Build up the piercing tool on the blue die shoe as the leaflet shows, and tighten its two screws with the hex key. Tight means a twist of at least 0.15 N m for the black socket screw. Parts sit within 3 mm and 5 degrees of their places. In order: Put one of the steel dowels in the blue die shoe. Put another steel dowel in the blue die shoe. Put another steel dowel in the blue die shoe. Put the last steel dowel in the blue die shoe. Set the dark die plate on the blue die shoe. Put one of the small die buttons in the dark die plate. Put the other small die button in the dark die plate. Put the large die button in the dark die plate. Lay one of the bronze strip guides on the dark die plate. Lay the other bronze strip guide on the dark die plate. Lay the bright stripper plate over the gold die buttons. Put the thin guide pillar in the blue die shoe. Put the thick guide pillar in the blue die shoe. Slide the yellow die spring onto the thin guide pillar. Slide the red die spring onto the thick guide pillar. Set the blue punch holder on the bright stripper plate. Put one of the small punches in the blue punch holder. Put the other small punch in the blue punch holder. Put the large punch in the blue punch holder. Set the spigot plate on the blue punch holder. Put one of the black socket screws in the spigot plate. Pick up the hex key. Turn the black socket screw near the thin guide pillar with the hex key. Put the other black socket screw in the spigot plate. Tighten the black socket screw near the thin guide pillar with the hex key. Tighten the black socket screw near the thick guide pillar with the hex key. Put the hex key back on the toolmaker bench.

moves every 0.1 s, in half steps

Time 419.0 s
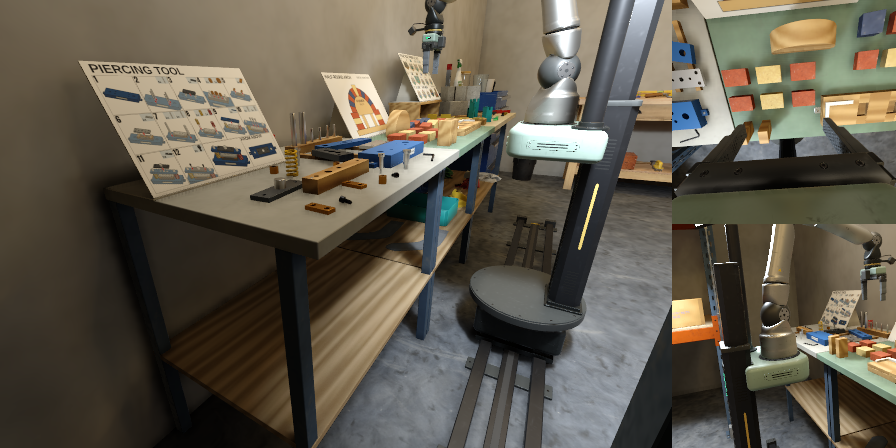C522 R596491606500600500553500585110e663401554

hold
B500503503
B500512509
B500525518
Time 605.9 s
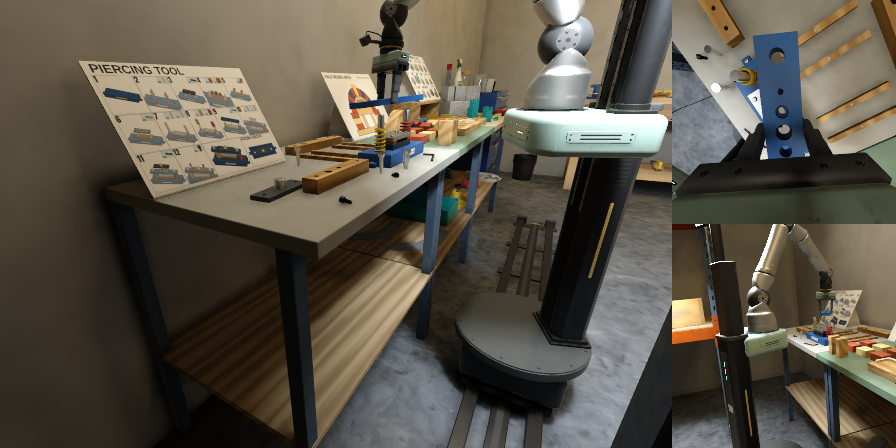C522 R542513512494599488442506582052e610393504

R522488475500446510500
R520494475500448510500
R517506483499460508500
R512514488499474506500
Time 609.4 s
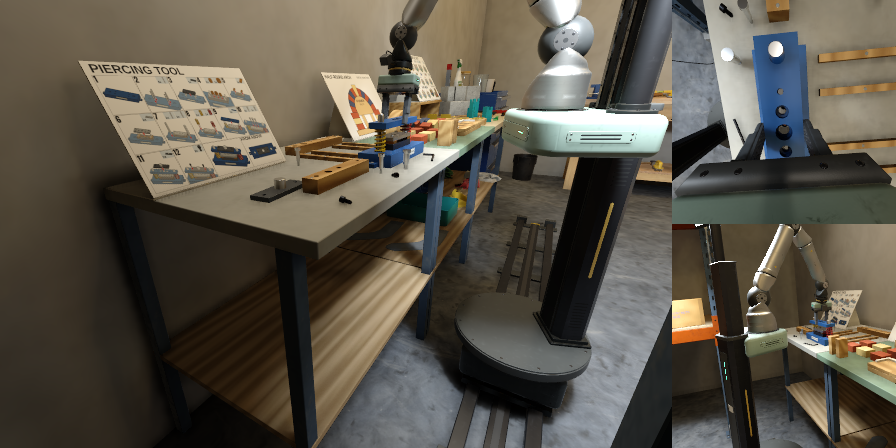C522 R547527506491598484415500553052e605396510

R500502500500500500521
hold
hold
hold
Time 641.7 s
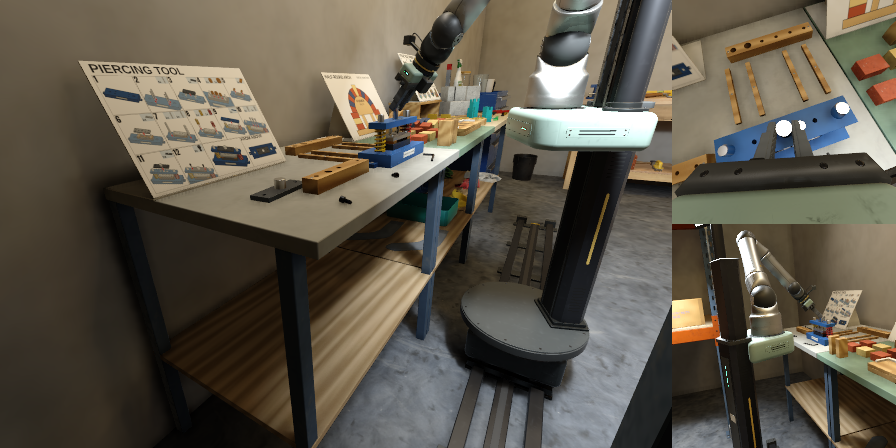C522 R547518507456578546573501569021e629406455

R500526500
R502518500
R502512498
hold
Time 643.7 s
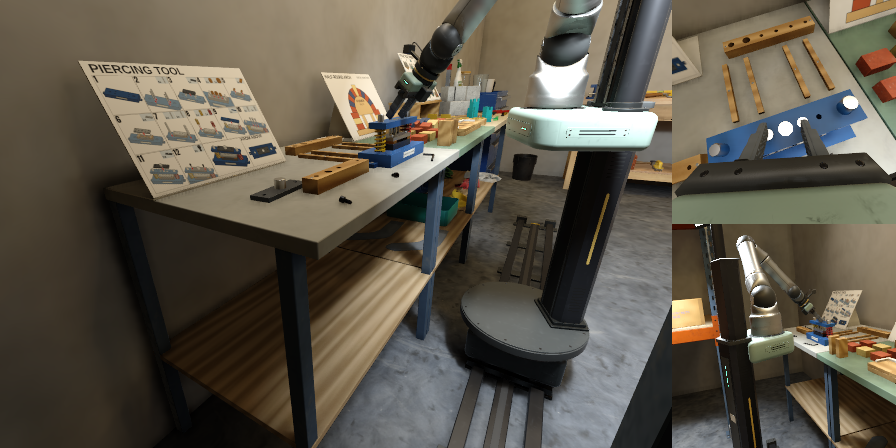C522 R547522507456577546573501569047e627410451

R502490502
R502468502
R486452484498494498500
R459448453497484493500
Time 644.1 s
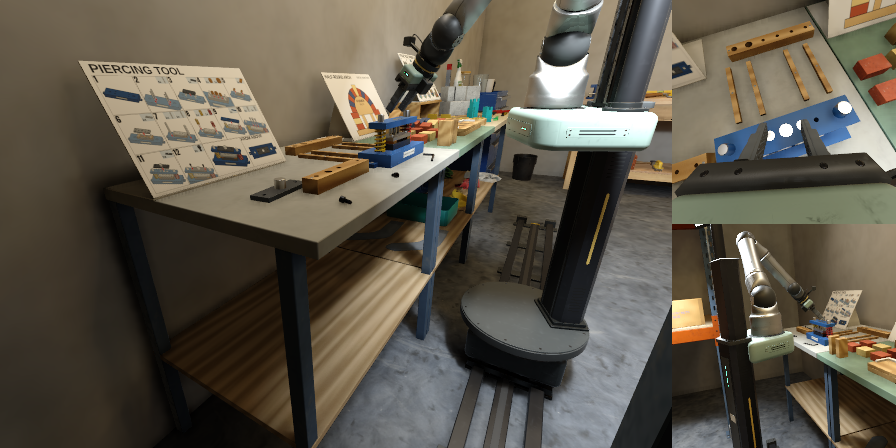C522 R547517507456577545572501569047e630405456

R438462431498476489500
R428484419498472488500
R423502412496470487500
R422510410496468489500
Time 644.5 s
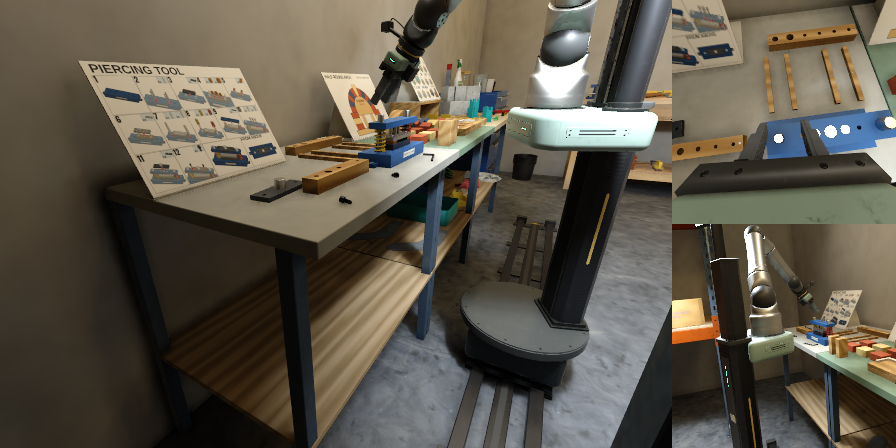C522 R533511491455582535558497581047e623401467

R422514408495466491500
R422516408495466491500
R422516410495466493500
R422516410497466495500
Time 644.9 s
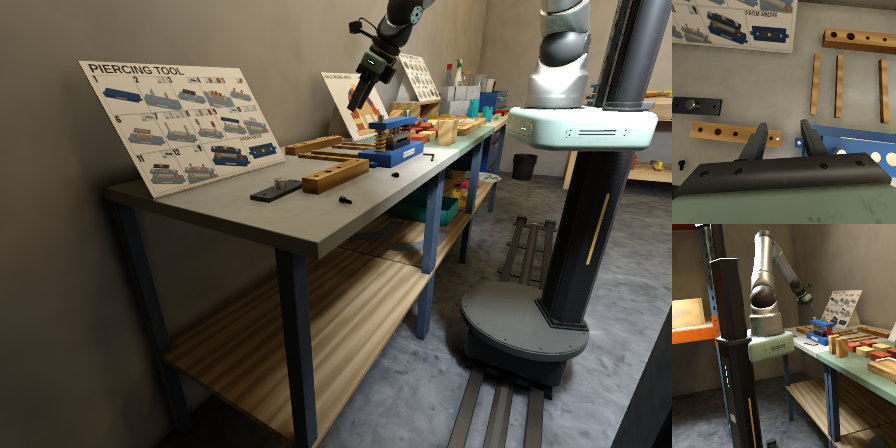C522 R513515468454587519532496595047e610407471

R422516408496466497500
R422516408496464497500
R424516408496464499500
R424516408496466499500
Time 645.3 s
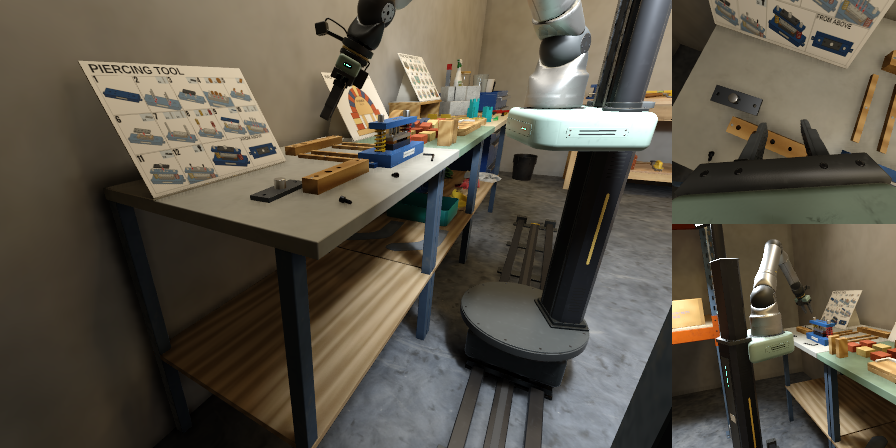C522 R498517450453588507510497600047e596419472

R422522408496466501500
R423530412495466503500
R430544418497468504500
R437562425497472504500
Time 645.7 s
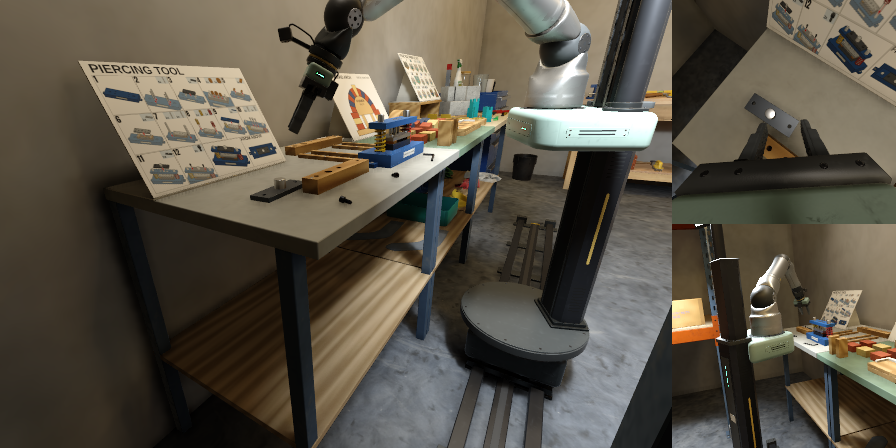C522 R479523429453588491481499598047e582439472

R454570446497478504500
R476564472499488504500
R492544489
R499522494
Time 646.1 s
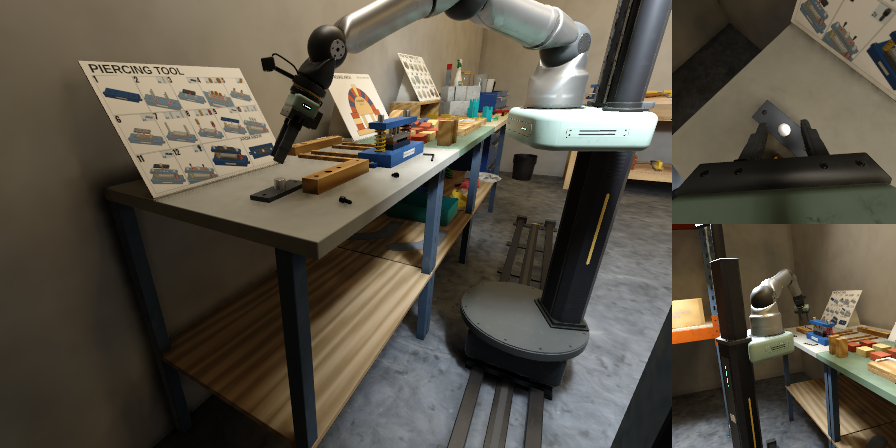C522 R473536421452587486471500596047e576456470

hold
hold
hold
hold
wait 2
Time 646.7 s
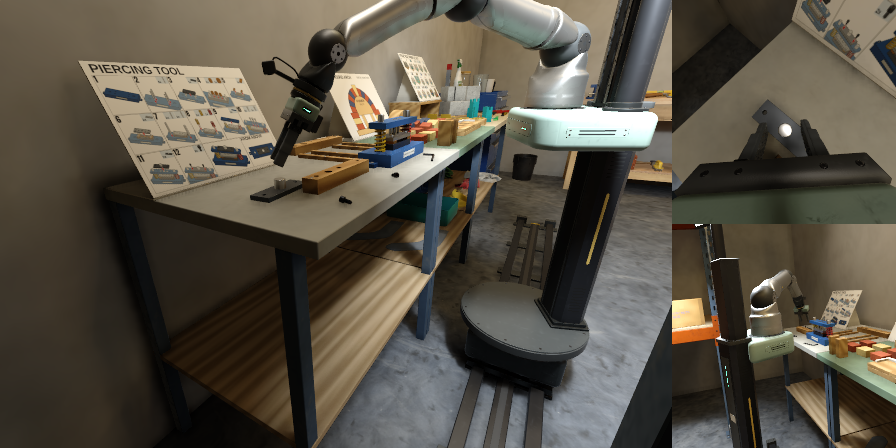C522 R473537421452587486471500596047e576456470

R500516500
R502532500
R502544500
R500544500
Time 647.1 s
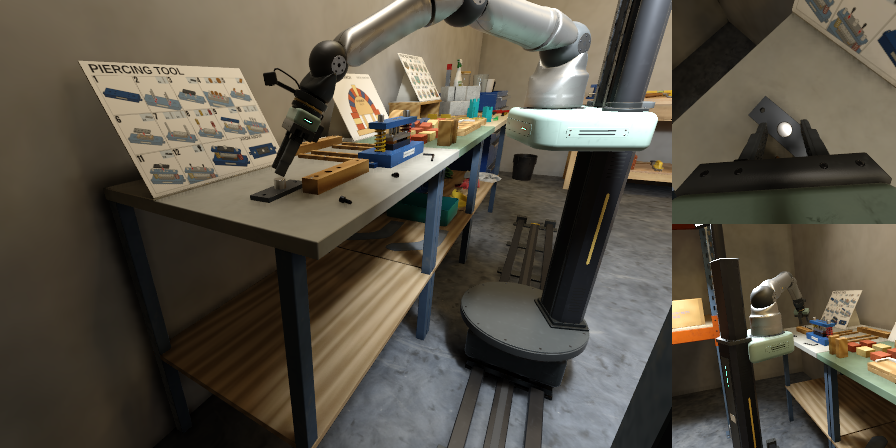C522 R473543421452587486471500596047e576459469

R500534500
R500522500
R500510500
hold
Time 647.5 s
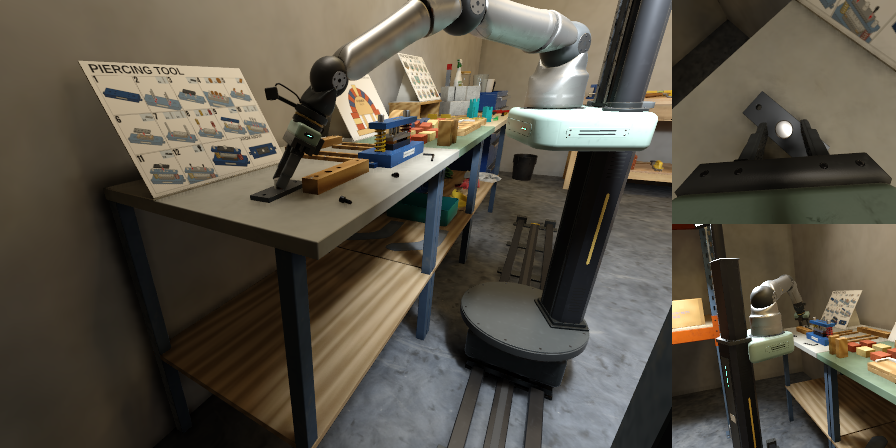C522 R473548421452587486471500596047e575463469

hold
hold
R500500500500500500460
R500500500500500500460
R500500500500500500462
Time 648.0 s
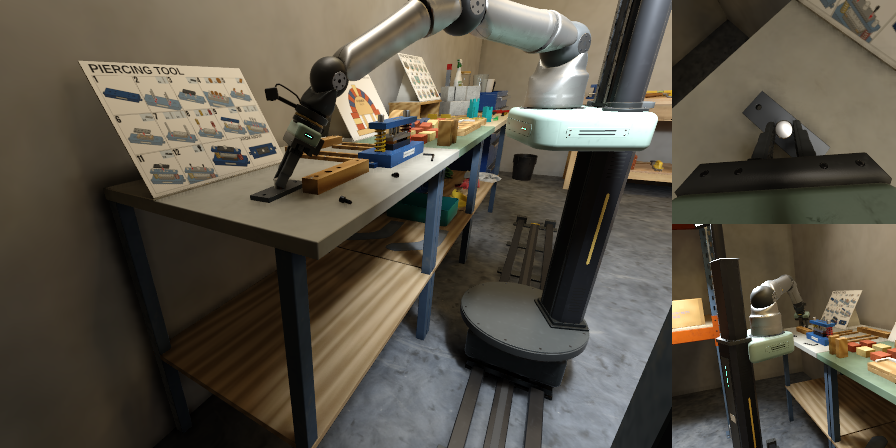C522 R473548421452587486471500596024e575463469

hold
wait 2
R500476500
R502448502
R507408509
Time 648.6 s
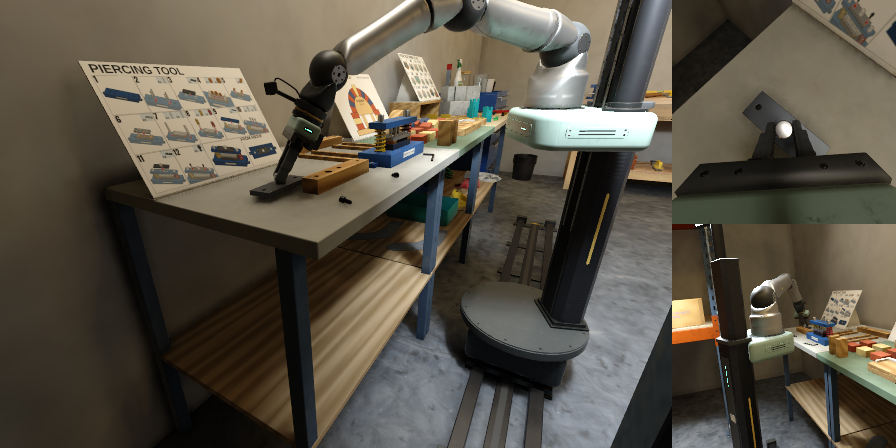C522 R473544421452587486471500596024e576460469

R515386519
R529384533
R541394547500502500500
R552410563
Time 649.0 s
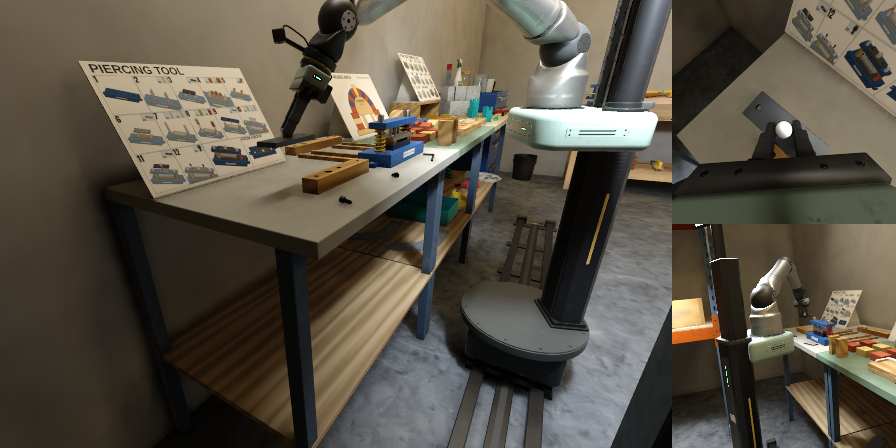C522 R479520428452587486472500596024e582436475

R561428573500502500500
R570444580
R573456587500502500500
R576470592
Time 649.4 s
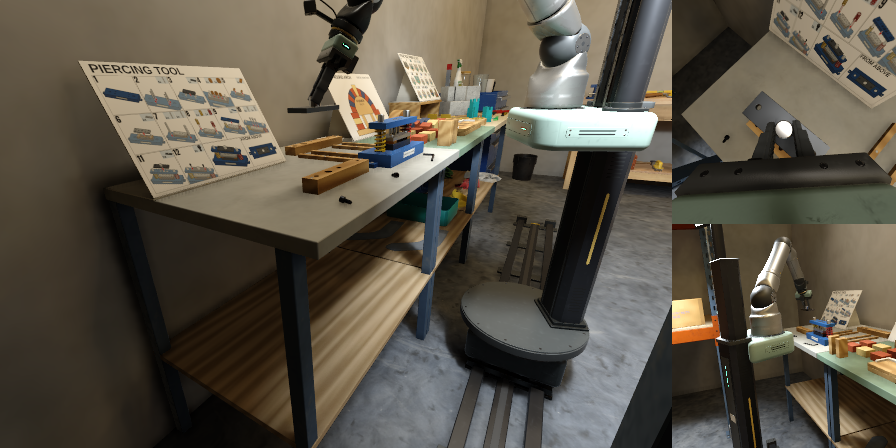C522 R494508445452586487473500596024e595414486

R578480592500502500500
R578486592
R578488592500502500500
R578490592
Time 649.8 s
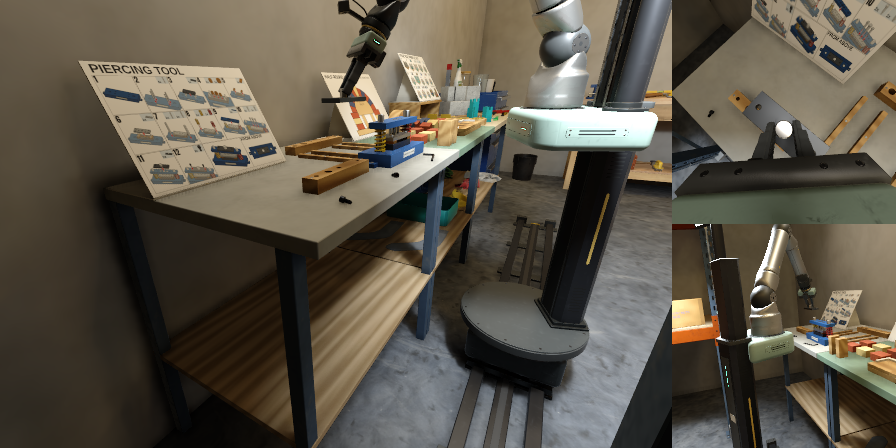C522 R509505463451586487474500597024e608400498

R580492592500502498500
R580492592
R578494592500502500500
R576500592
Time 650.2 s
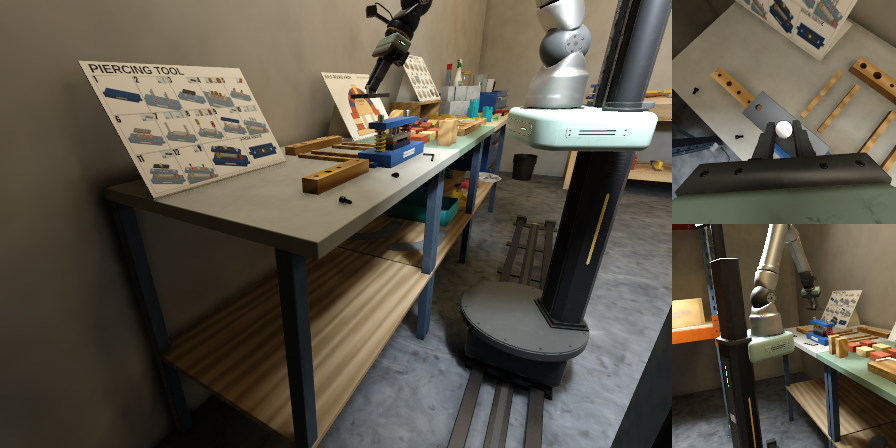C522 R526504483452587487475500597024e622392510

R574508589500502500500
R570528582
R563548573500502500500
R541556549
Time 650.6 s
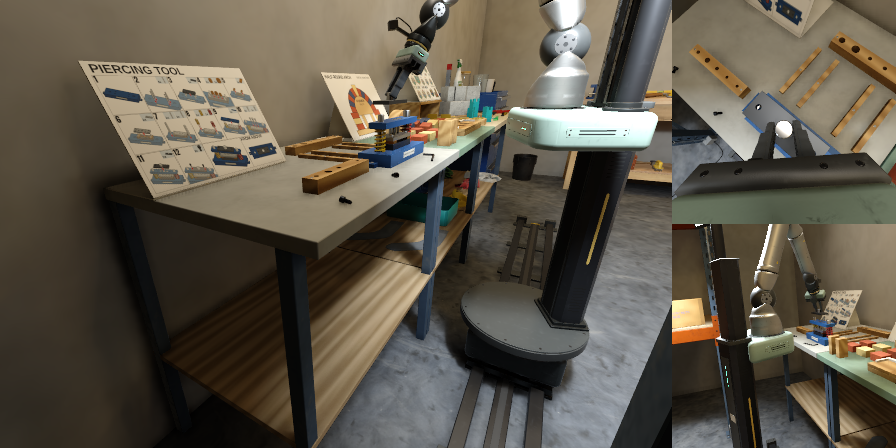C522 R544510504451586488477500597024e629390521

R519548521
R505528505
R504508501
hold
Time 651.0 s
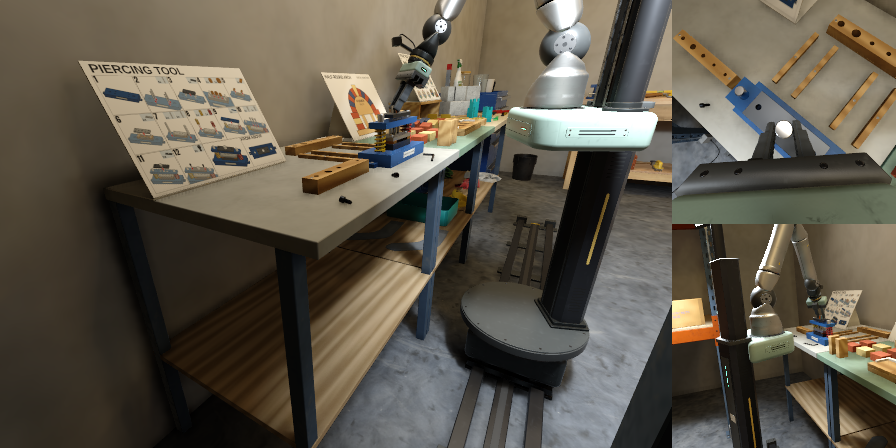C522 R546517507451587488477500597024e625392524

hold
hold
R500496500
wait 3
R500506500502500502500
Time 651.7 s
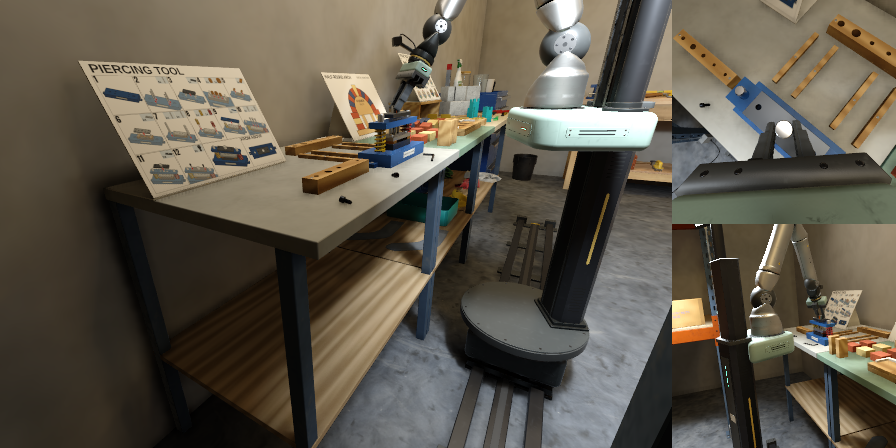C522 R546517507451586488477500597024e625392524

R502512500503502505500
R502508498
hold
hold
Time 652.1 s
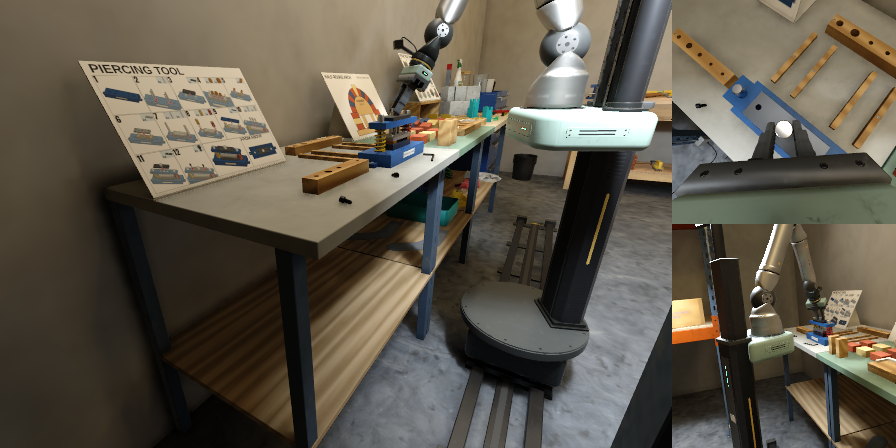C522 R546519507450586490478499597024e623392521

hold
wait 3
R500502500500500500522
hold
hold
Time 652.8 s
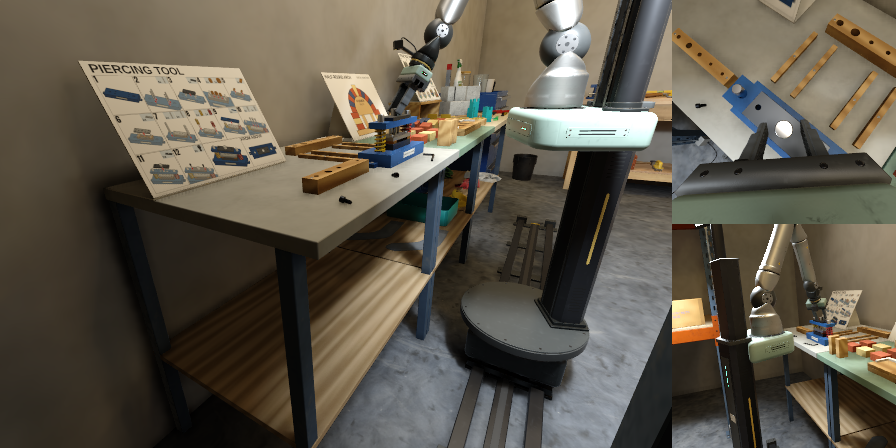C522 R546519507450586490478499597046e623392522

hold
R500488500
R500468500
R498452489504492499500
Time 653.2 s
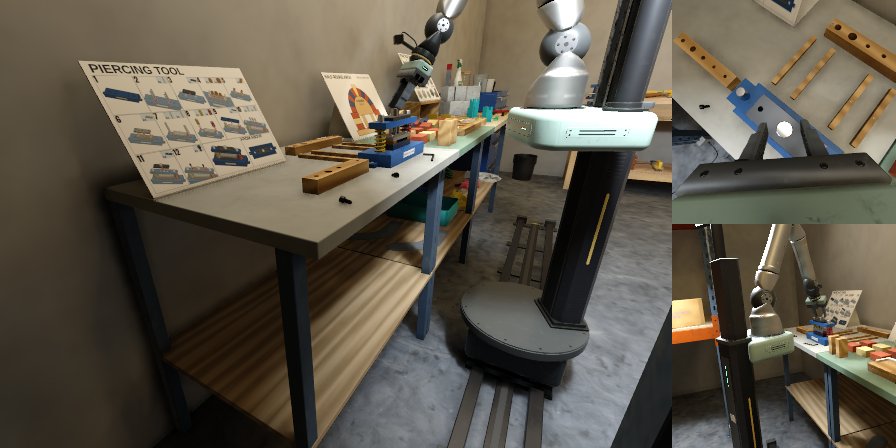C522 R546515506450586490477498597046e626391521

R489444470511480498500
R479458446517470497500
R472488426523458496500e478504464
R467512416525452496500e453516468
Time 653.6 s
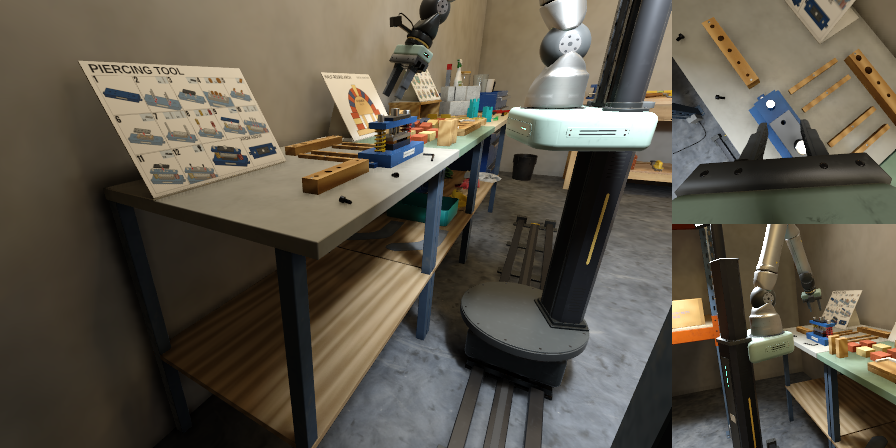C522 R541509493455589490452486586046e628389515

R465524415525450496500
R467528416523448496500
R467530416521450495500
R467530416521450495500
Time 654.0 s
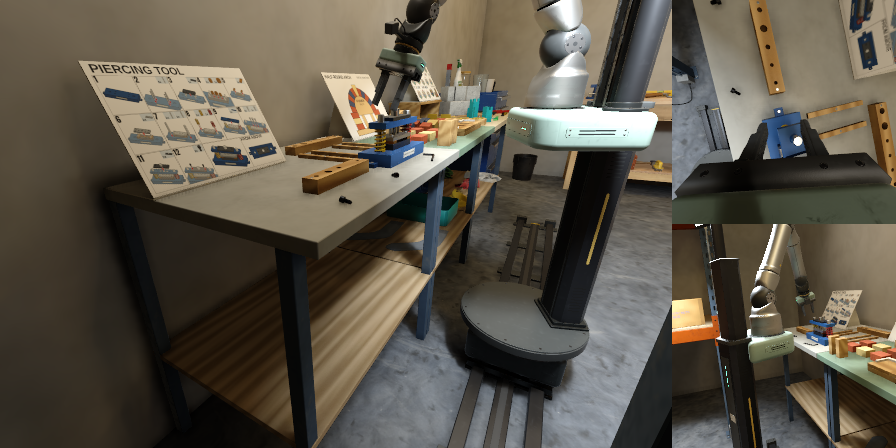C522 R534515474463592489422475558046e615395509

R468530414521448495500
R467530416519448495500
R467530416517446495500
R468530414517446495500
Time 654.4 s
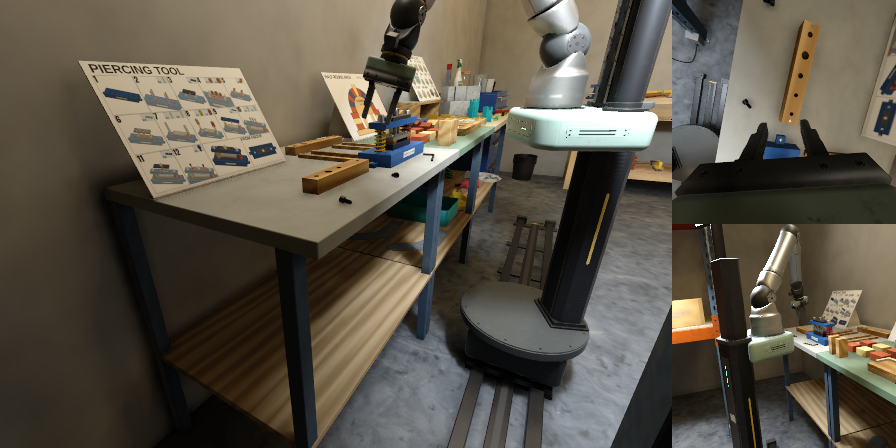C522 R526522455471595490405473517046e600406504

R467530416515448496500
R467530416513446496500
R467528416513446496500
R468528414511446496500
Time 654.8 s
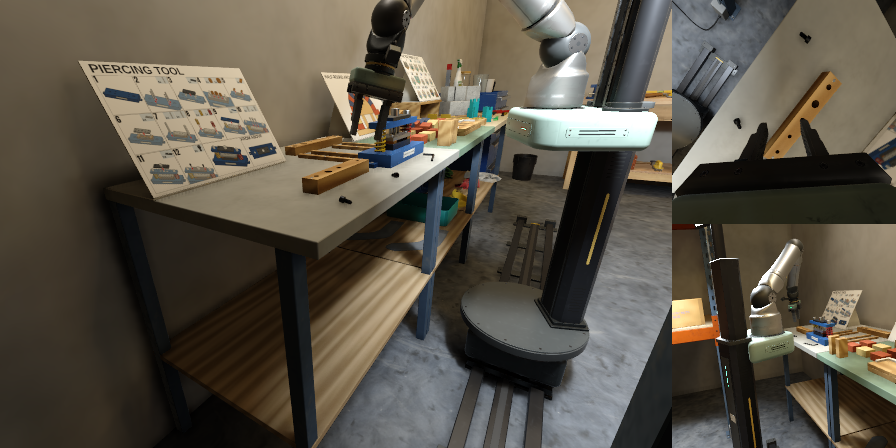C522 R519528436479597490406477474046e586420498

R468530414511446496500
R467530418509446497500
R468530414509444497500
R468530414507444497500
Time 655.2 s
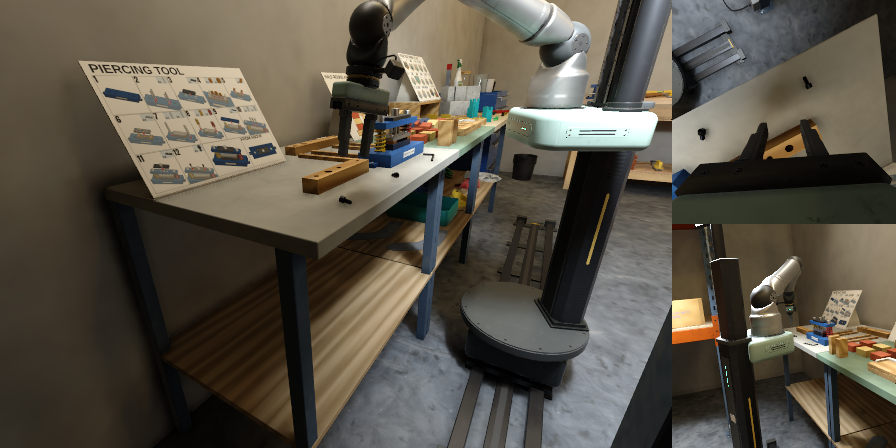C522 R512535417487599490425484436046e576440487

R468530414505444495500
R470526426505452497500
R477520442502462498500
R486512463502476500500
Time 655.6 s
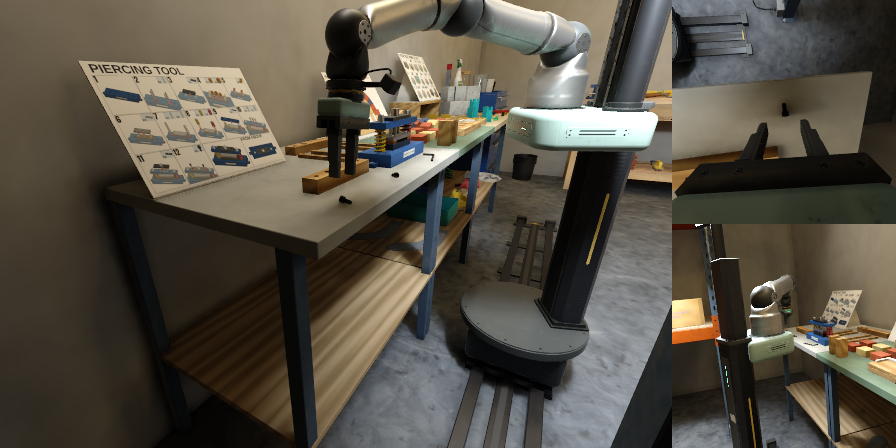C522 R507540402495599490450488414046e575463470

R492504487
R496500497500498502500
hold
hold
hold
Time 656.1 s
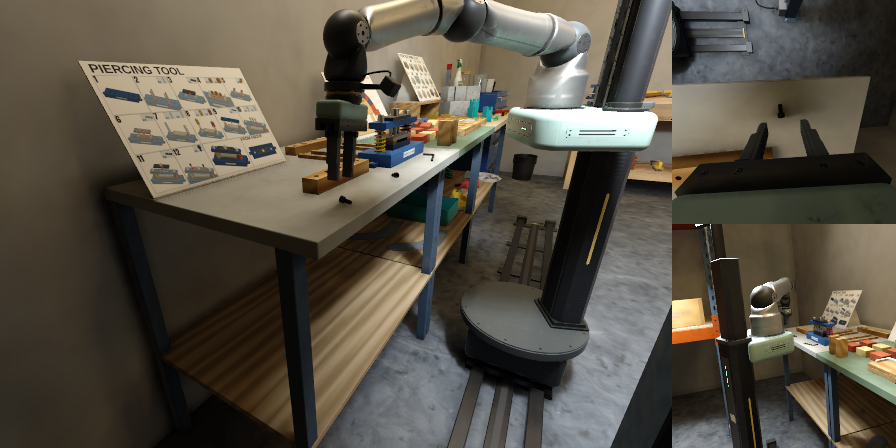C522 R506541401494599490453488413046e575467467

hold
hold
R498514500500498500476
R498530500
R500542500500498500500
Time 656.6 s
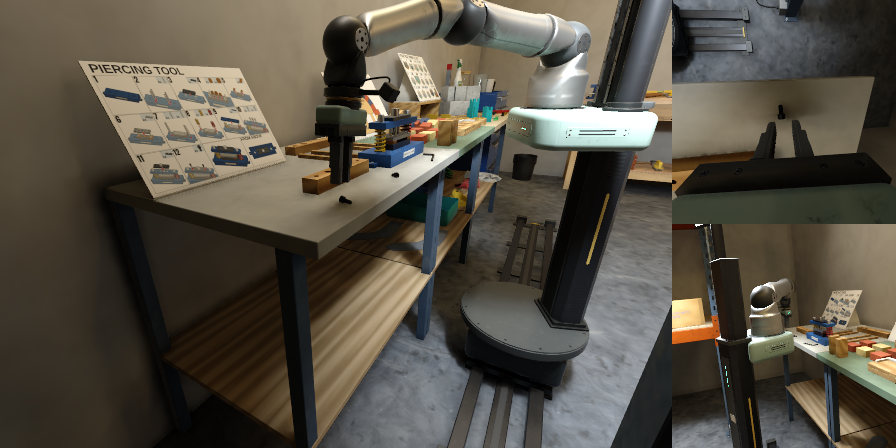C522 R506544401494599490453488412022e575469467

R500542500498498500500
R500534500
R500522500
R500510500
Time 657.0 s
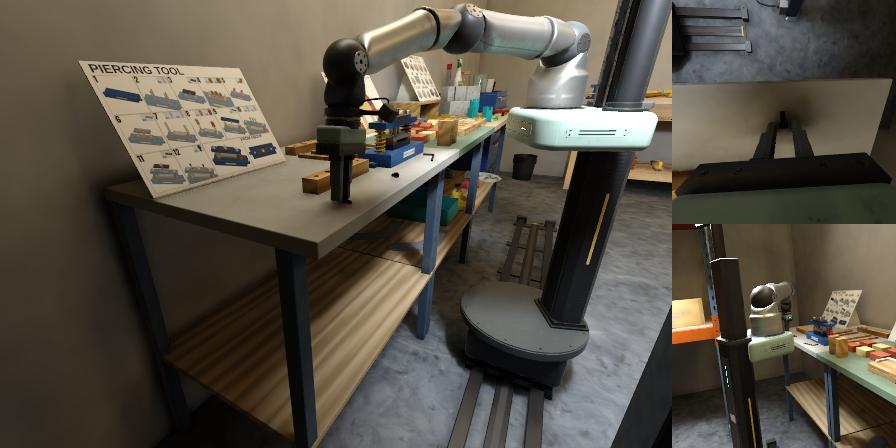C522 R506551401494599489454488412022e575473466

hold
hold
R500500500500500500478
hold
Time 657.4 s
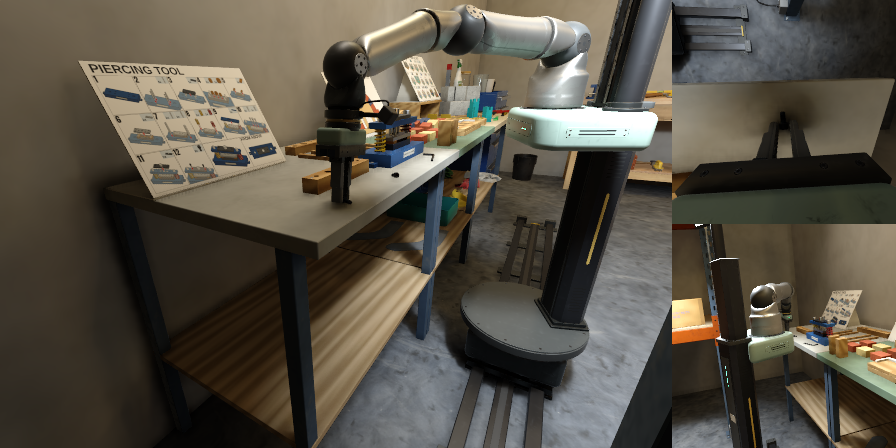C522 R506552401494599489454488412012e575474466

hold
hold
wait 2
R504482511506500503504
R510466528511504506500
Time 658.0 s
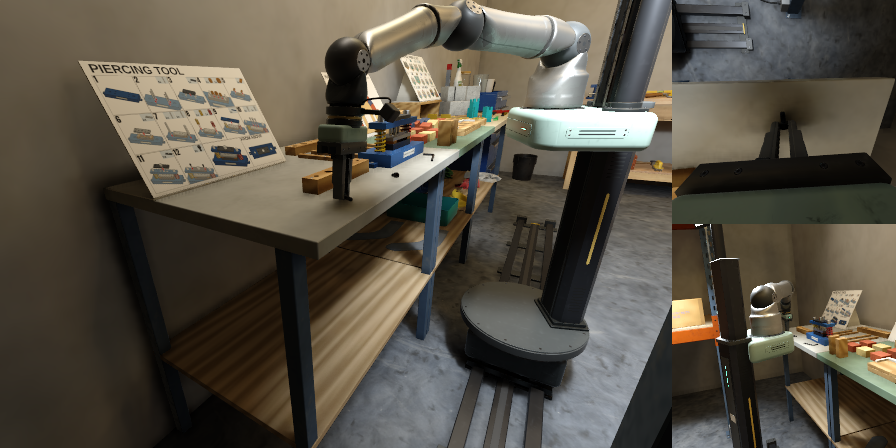C522 R506550402493599491454489412012e575471467

R519456558520510511500
R526456585528514517500
R532452601533516522500e520384538
R535450605537516522500
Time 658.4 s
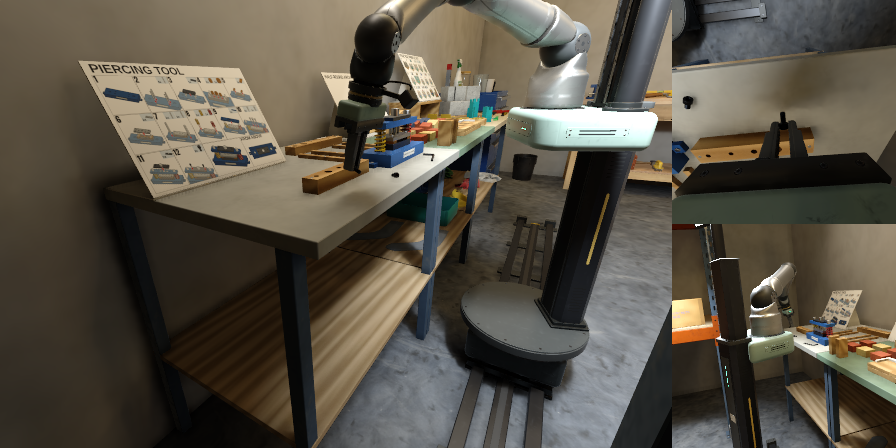C522 R512539422479597514445500416012e577447476

R535450605537516524500
R535448605534518526500
R536446603534518526500
R536446601534516528500
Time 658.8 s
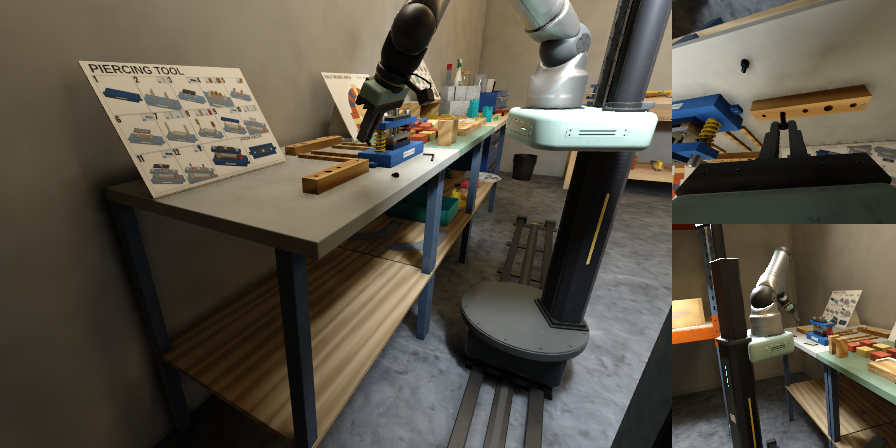C522 R519529443465586538435508424012e587427477

R536446601534514530500
R536444601534514530500e543450497
R536442601534514530500e540458501
R536444601531512532500
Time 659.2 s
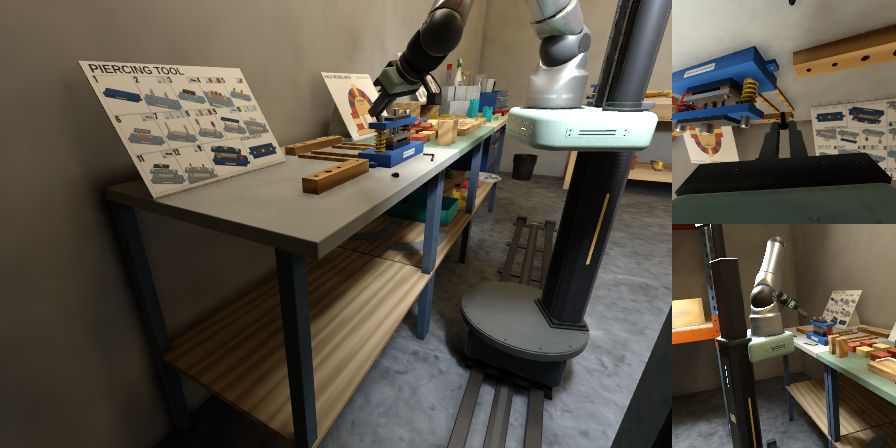C522 R527517466453564561426509433012e598415477

R538446600531512533500
R538452602533512536500
R539476598533510536500
R536502589529506533500
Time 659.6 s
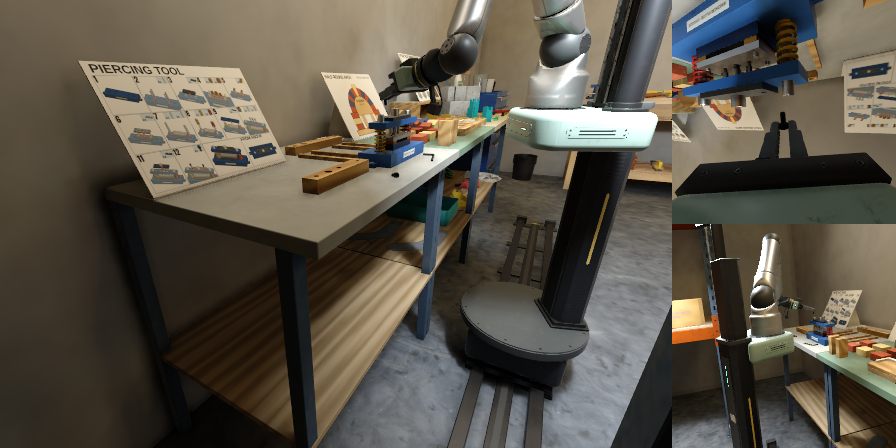C522 R536508488445535576419503441012e603410475

R523524558521504522500
R510536526511502510500
R503528507
hold
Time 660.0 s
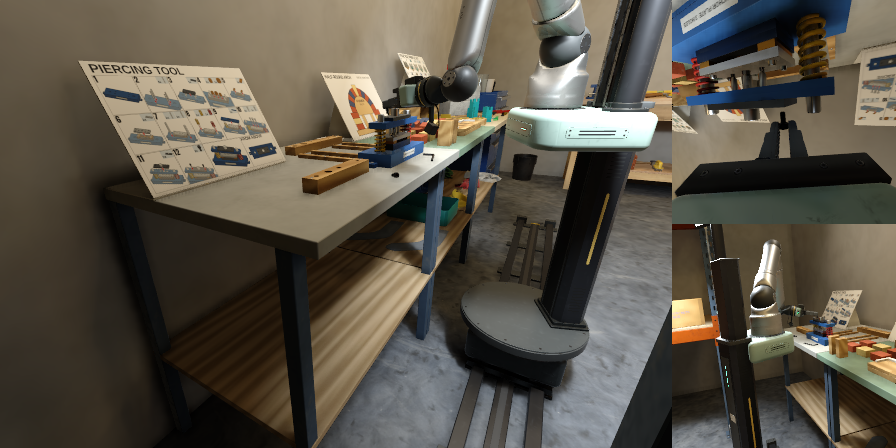C522 R539513497444521580418500442012e599417471

R500502500
hold
hold
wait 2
R500508500
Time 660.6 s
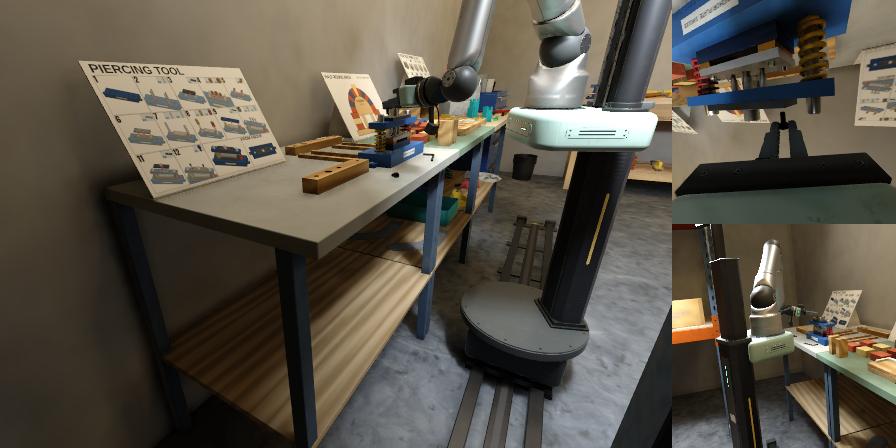C522 R539514497444521580418500442012e598417471

R500514500
R498514500
R498510500
R500506500
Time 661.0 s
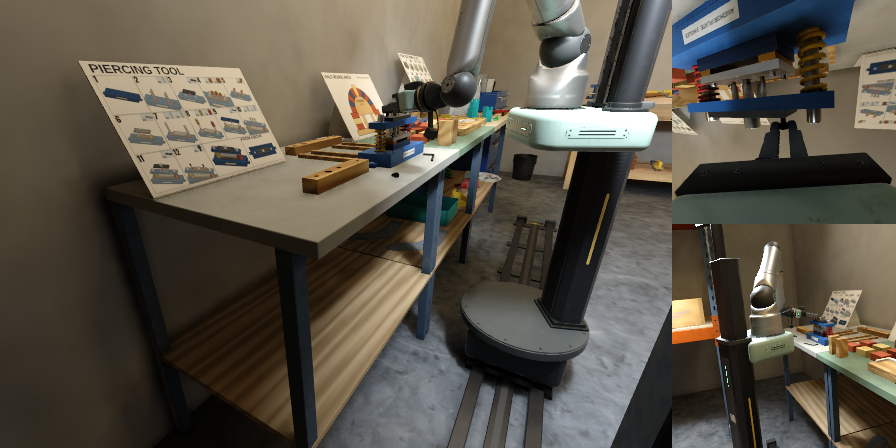C522 R539517497444521580418500442012e597419470

hold
hold
R500504500
R500508502
R500510502
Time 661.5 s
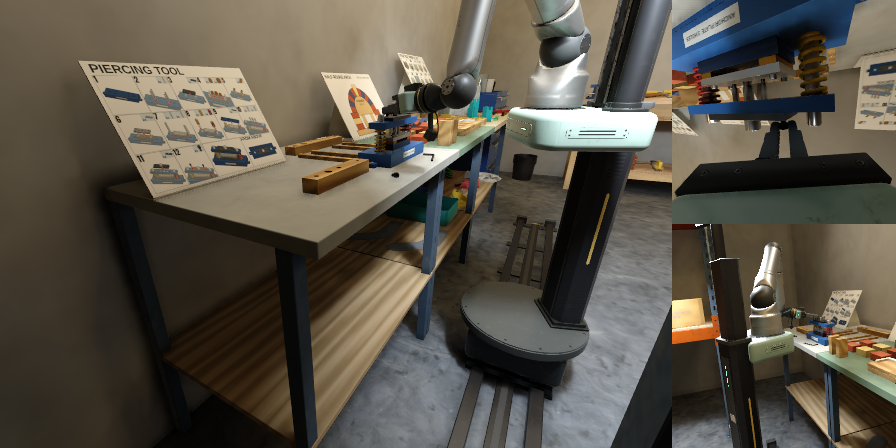C522 R539518497444521580418500442012e596420470

R500508500
R500504500
hold
hold
R502504500500500500515
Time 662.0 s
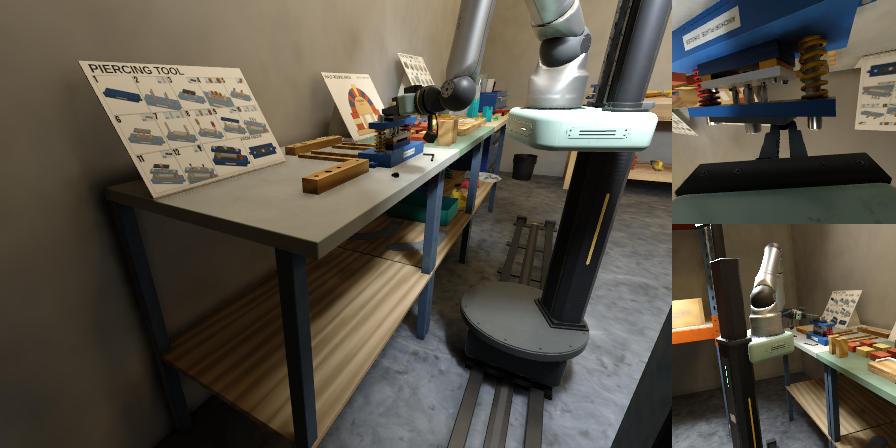C522 R539518497444521580418500442012e596421469

hold
hold
hold
R500486500
